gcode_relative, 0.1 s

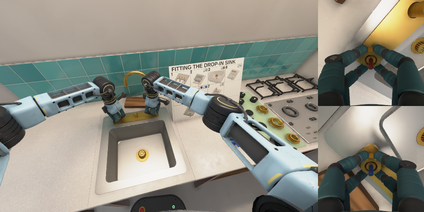R 559 -11 911, 0 0 -100, -88 48 0, 7, tips 20 -11 130, 19 12 131, -19 13 130, -19 -13 130. L 535 188 912, 0 0 -100, -67 -74 0, 8, tips 20 11 130, 19 -13 131, -19 -12 130, -19 13 130. Base. Head -5 48. Camera 134 -6 1443, 66 -6 -75, -9 -100 0

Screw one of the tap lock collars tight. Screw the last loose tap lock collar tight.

T1 G91 G1 X0.0 Y0.0 Z0.0 A0.0 B0.0 C-11.3 S0.0
T2 G91 G1 X0.0 Y0.0 Z0.0 A0.0 B0.0 C-11.1 S0.0
